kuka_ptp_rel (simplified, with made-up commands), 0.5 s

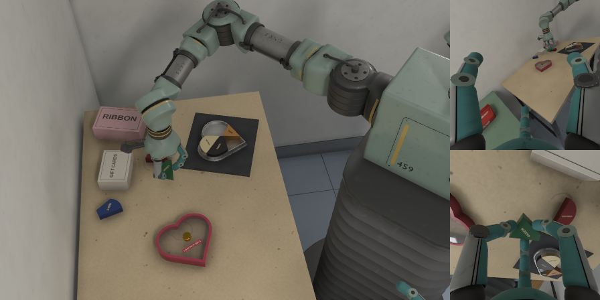R joints 84 99 -99 105 -120 90 -43, 287 -583 69, 0 -1 -100, -92 -39 0, 31, tips 0 -24 145, 21 11 145, -20 11 145. L joints 32 29 -10 115 -96 84 -146, 443 69 285, 6 -100 -7, -99 -7 12, 142, tips 0 82 147, 71 -41 147, -71 -41 147. Torso joints 355. Base. Camera 842 38 1139, -50 -38 -77, -59 81 -1

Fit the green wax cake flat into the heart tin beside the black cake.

R: PTP_REL {A1 5.74, A2 20.90, A3 -6.34, A4 19.68, A5 -7.76, A6 3.45, A7 34.53}
R: GRIP(16.3)
L: PTP_REL {A1 -0.07, A2 -0.06, A3 -0.11, A4 -0.35, A5 0.01, A6 0.05, A7 -0.39}
SET_torso({t1 1.3})
